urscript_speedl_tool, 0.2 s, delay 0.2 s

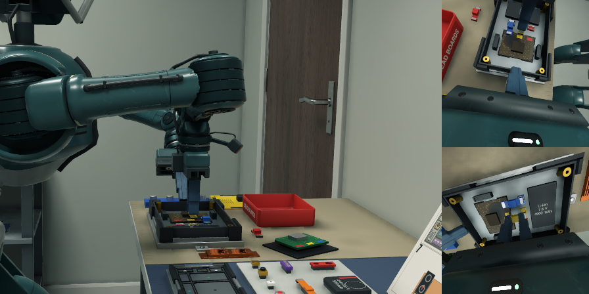R -48 320 1334, 0 100 0, 19 0 -98, 15. L -74 325 1457, 13 72 -69, -98 1 -19, 0. Base. Camera 371, 0 14 99, 100 -3 0

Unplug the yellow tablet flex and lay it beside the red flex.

speedl(in_tool([0.020, 0.000, -0.043, 0.00, 0.00, 0.00]), a=5) # right
rq_move(239) # right
speedl(in_tool([0.000, 0.000, 0.000, 0.00, 0.00, 0.00]), a=5) # left
rq_move(255) # left
set_base([0.000, 0.000, 0.00])
